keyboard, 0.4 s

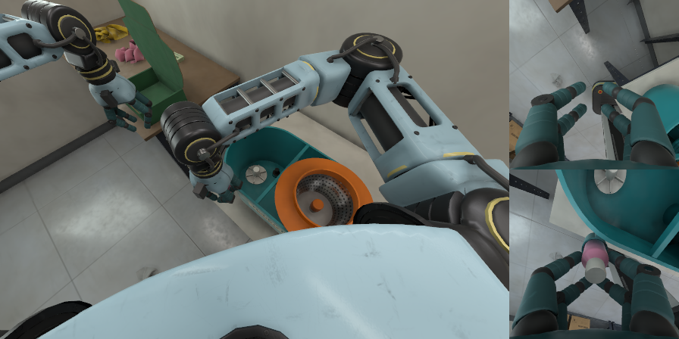R -87 408 155, 0 100 -1, 95 -1 -31, 31, tips 19 -22 131, 19 25 132, -19 8 127, -19 -8 127. L -329 362 352, 0 100 1, 96 0 28, 22, tips 19 19 131, 19 -19 131, -19 -19 131, -19 19 131. Base. Camera 612, 0 88 48, 100 0 0

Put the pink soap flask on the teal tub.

R> z22 thumb 0 -11 -1 index 0 10 -1 middle 0 21 3 ring 0 -21 3
